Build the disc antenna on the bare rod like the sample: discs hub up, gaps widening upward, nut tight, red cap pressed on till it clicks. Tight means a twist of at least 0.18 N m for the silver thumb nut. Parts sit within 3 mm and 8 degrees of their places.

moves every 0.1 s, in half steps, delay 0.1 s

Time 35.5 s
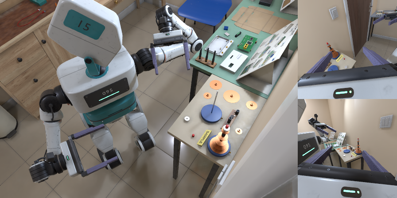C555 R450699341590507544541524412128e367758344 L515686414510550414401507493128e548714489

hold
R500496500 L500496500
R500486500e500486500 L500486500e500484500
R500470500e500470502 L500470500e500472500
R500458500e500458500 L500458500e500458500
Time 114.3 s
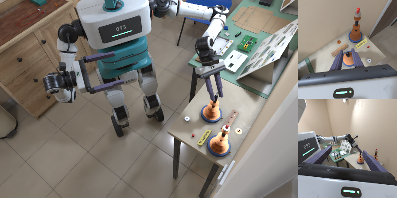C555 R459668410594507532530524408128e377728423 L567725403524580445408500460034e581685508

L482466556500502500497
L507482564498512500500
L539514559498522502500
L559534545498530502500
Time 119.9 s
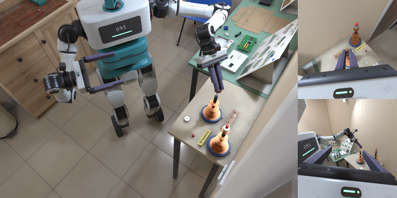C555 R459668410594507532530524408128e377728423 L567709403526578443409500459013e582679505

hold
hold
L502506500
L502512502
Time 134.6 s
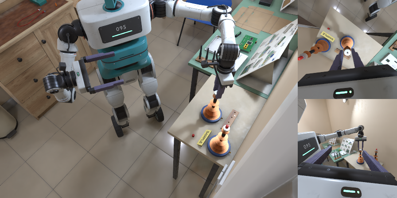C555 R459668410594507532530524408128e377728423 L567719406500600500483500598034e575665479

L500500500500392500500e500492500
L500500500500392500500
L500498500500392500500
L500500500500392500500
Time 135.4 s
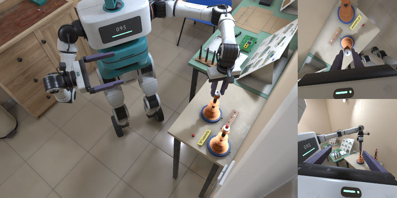C555 R459668410594507532530524408128e377728423 L566719406500600500403500476034e575665479

L500500500500392500500
L500500500500392498500
L500500500500392498500
L500500500500392500500e500492500
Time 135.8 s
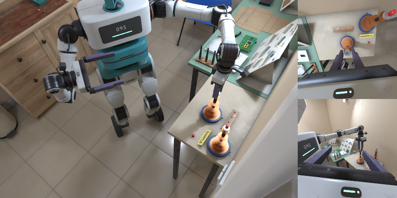C555 R459668410594507532530524408128e377728423 L566719406500600500451500413034e575665479

L500500500500392500500
L500498500500392500500
L500500500500392500500
L500502500500392498500
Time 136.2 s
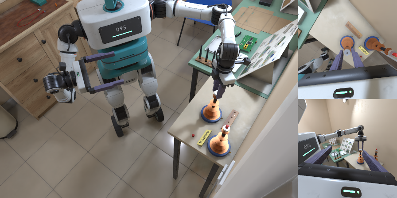C555 R459668410594507532530524408128e377728423 L566719406500600500530500404034e576664480

L500500500500392498500
L500500500500398500500
L500500500500436500500
hold
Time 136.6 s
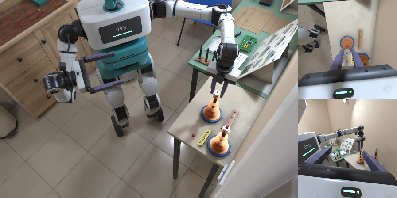C555 R459668410594507532530524408128e377728423 L567719406501600500588499453034e575665479

hold
L500500500500500500466
hold
hold
hold
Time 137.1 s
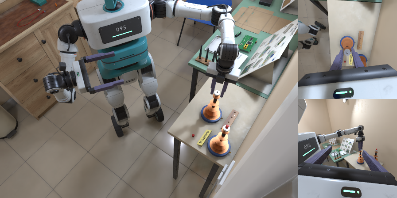C555 R459668410594507532530524408128e377728423 L566719406501600500589499455034e575665479

hold
hold
L500500500500508500500
L500500500500546500500
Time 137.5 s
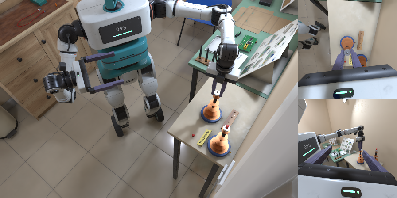C555 R459668410594507532530524408128e377728423 L566719406501600500589499454025e575665479

L500500500500586502500
L500500500500604502500
L500500500500608500500
L500500500500608500500
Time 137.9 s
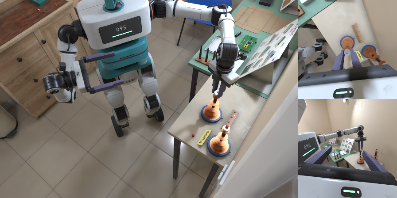C555 R459668410594507532530524408128e377728423 L566719406500600500544499410025e576665479

L500500500500608500500e500492500
L500500498500608500500
L500500498500608500500
L500500498500608500500
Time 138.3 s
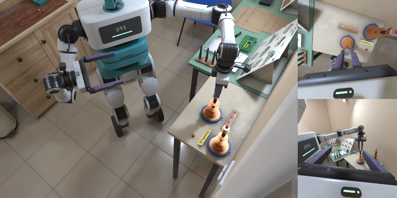C555 R459668410594507532530524408128e377728423 L566719406500600499465500406025e576664480

L500500498500608500500
L500500498500608500500
L500500498500610502500
L500500498500610500500
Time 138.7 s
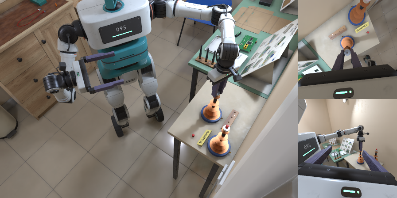C555 R459668410594507532530524408128e377728423 L566719406500600500404500471025e576665480

L500500498500608500500
L500500498500608502500
L500500498500608500500
L500500498500608500500
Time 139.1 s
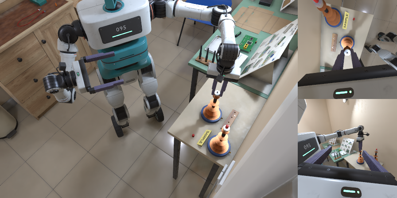C555 R459668410594507532530524408128e377728423 L566719406500600500409500541025e575665479

L500500498500608502500e500496500
L500500498500608502500
L500500500500608500500
L500500500500610500500
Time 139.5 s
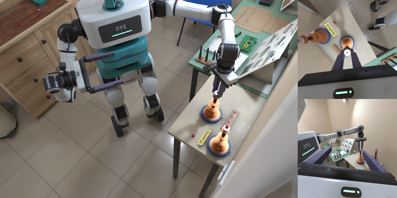C555 R459668410594507532530524408128e377728423 L566719406500600500467500594025e575665479

L500500500502610500500
L500500500502608500500
L500500500500608500500
L500500500500608500500
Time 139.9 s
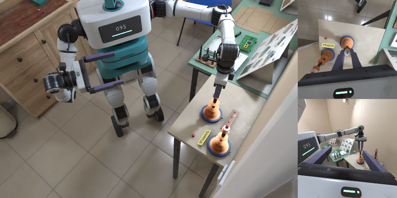C555 R459668410594507532530524408128e377728423 L567719406500600500547500588025e575665479

L500500500502608500500
L500500500502608500500
L500502500500600500500
L500500500500564500500
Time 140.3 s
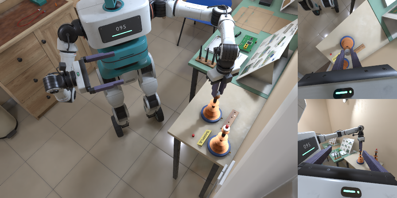C555 R459668410594507532530524408128e377728423 L566719406501600500596499527025e575665479

hold
hold
L500500500500500500500
L500500500500500500510
L500500500500500500509
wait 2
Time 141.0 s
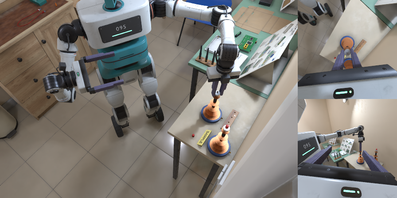C555 R459668410594507532530524408128e377728423 L566719406501600500600499509025e575666479

hold
hold
L500500500500492500500
L500500500500454500500e500490502
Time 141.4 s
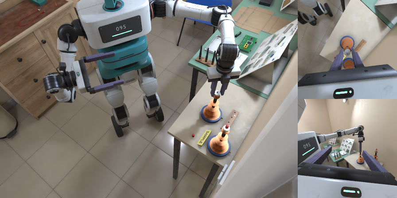C555 R459668410594507532530524408128e377728423 L566719406501600500600499509034e575666479

L500500500500414500500
L500500500500396500500
L500500500500392500500
L500500500500392500500
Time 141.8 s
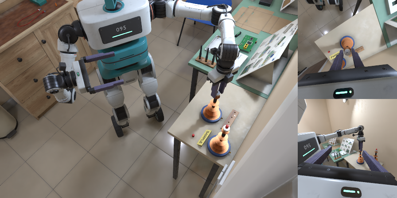C555 R459668410594507532530524408128e377728423 L566719406500600500575499566034e575665479

L500500500500392500500
L500500500500392500500
L500500500500392500500
L500500500500392500500
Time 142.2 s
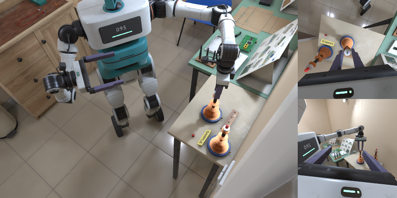C555 R459668410594507532530524408128e377728423 L567719406500600500513500599034e575665479

L500500500500392500500
L500500500500392500500
L500500500500392500500
L500500500500392498500
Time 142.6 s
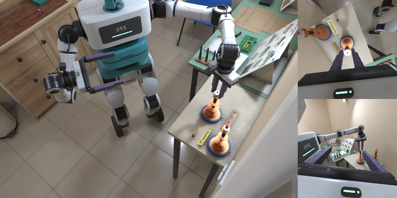C555 R459668410594507532530524408128e377728423 L566719406500600500436500577034e575665479

L500500500500392498500e500492500
L498500500500392500500
L500500500500392500500
L500502500500392500500
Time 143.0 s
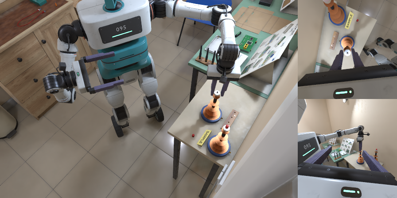C555 R459668410594507532530524408128e377728423 L566719406500600500400500507034e575664479

L500500500500392500500
L500500500500392498500
L500500500500392498500
L500500500500392500500
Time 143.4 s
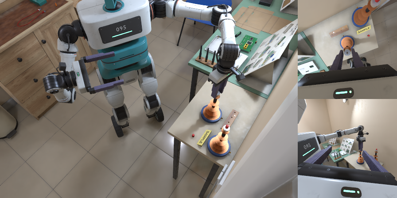C555 R459668410594507532530524408128e377728423 L566719406500600500427500432034e575665479

L500500500500392500500
L500500500500392500500
L500500500500392498500
L500500500500392498500e500492500
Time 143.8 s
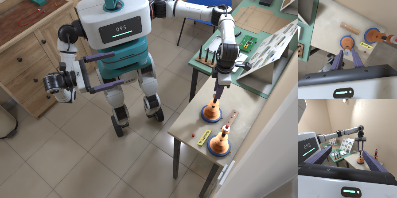C555 R459668410594507532530524408128e377728423 L566719406500600500499500400034e576665479

L500500500500392500500
L500500500500392500500
L502502500500400500500
L500500500500436500500
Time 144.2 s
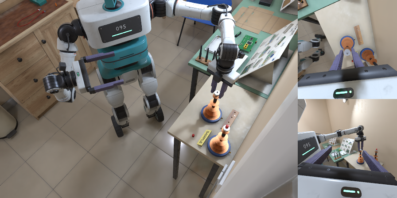C555 R459669410594507532530524408128e377728424 L566719406501600500573499431034e576665479

hold
hold
L500500500500500500466
hold
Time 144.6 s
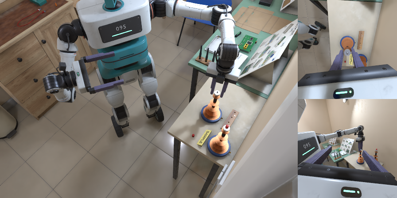C555 R459668410594507532530524408128e377728424 L566719406500600500589499454034e576665479

hold
hold
hold
hold
L500500500500508500500
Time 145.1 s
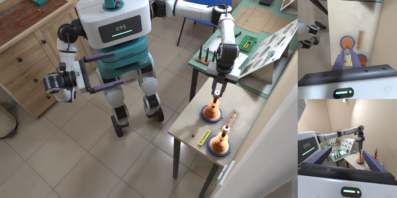C555 R459668410594507532530524408128e377728424 L566719406501600500589499455025e576665479

L500500500500546500500
L500500500500586500500
L500500500500604500500
L500500500500608500500
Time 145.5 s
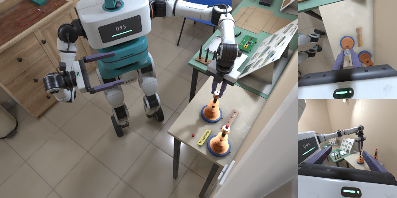C555 R459668410594507532530524408128e377728424 L566719406501600500569499428025e576665480

L500500500500608500500
L500500500500608500500
L500500500502610500500
L500500500502610502500
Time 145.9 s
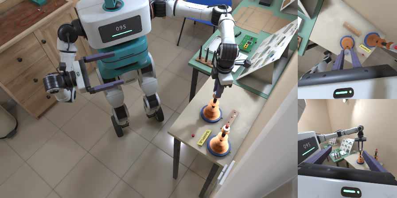C555 R459668410594507532530524408128e377728424 L566719406501600499495499400025e576665480

L500500500500608502500
L500500500500608500500e500492502
L500500500500608500500
L500500498500608500500
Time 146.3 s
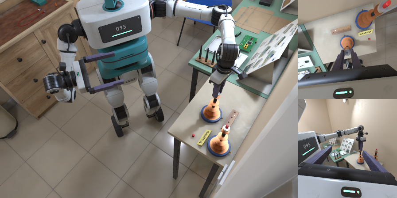C555 R459669410594507532530524408128e377728423 L566720406500600500423500436025e576665479

L500500500500608502500
L500500500500608502500
L500500500500608502500
L500500500500608502500
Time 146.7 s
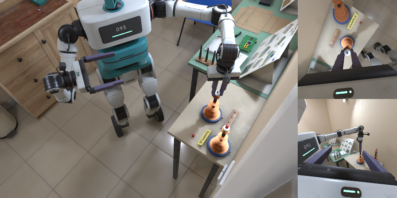C555 R459668410594507532530524408128e377728423 L566720406500600500401500512025e575665479

L500500500500608502500
L500500500500608502500
L500500500502608502500
L500500500502608500500
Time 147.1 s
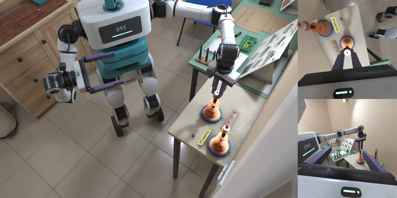C555 R459668410594507532530524408128e377728423 L566720406500600500440500580025e576665479

L500500500502610500500
L500500500502610500500e498492498
L500500500500608500500
L500500500502608500500
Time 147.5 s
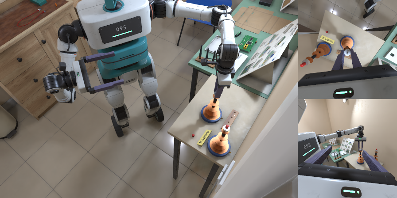C555 R459668410594507532530524408128e377728423 L566720406500600500518500598025e575665479

L500500500502608500500
L500500500500608500500
L500500500500608500500
L500500500500602500500
